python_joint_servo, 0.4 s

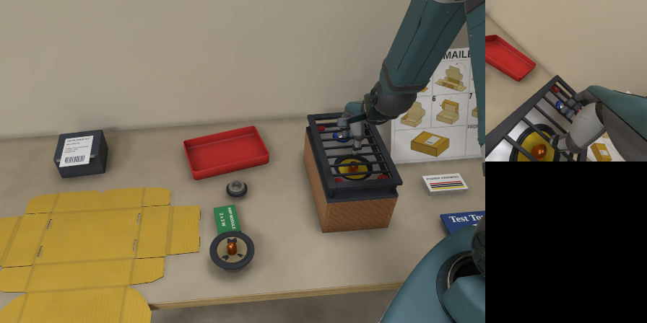R joints 44 38 123 -18 0, 434 -336 174, 0 0 -100, 72 -69 0, 45, tips 15 16 124, 23 76 125, 6 76 125. Torso joints 795. Base. Camera 110 386 839, 49 -53 -69, -75 -66 -3
arm.servo_j([0.761, 0.656, 2.149, -0.312, 0.008])
arm.gripper.move(0.045)
arm.move_thumb(0.015, 0.016, 0.124)
arm.move_index(0.023, 0.076, 0.125)
arm.move_middle(0.006, 0.076, 0.125)
torso.move(0.795)
base.move(0.000, 0.000, 0.000)

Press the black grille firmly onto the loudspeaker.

arm.servo_j([0.761, 0.698, 2.134, -0.331, 0.007])
arm.gripper.move(0.046)
arm.move_index(0.024, 0.078, 0.126)
arm.move_middle(0.006, 0.077, 0.125)
